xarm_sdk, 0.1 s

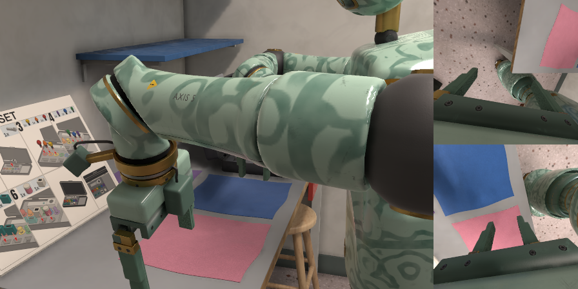R 369 -102 124, 0 -7 -100, -100 9 -1, 46. L 366 380 182, 1 -28 -96, -10 -96 28, 110. Base. Camera 135 863 469, 30 -91 -27, -95 -31 -1
right.set_servo_cartesian([368.7, -102.0, 123.7, -179.6, -4.2, -95.2])
right.set_gripper_position(355)
left.set_servo_cartesian([365.9, 379.8, 182.2, 163.9, -2.3, -5.5])
left.set_gripper_position(850)
base.move(0.0, 0.0, 0.0)

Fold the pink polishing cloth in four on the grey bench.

right.set_servo_cartesian([368.9, -102.3, 123.5, -179.6, -4.2, -95.2])
right.set_gripper_position(350)
left.set_servo_cartesian([372.1, 336.3, 147.4, 158.8, -4.3, -14.7])
base.move(0.0, 0.1, 0.0)
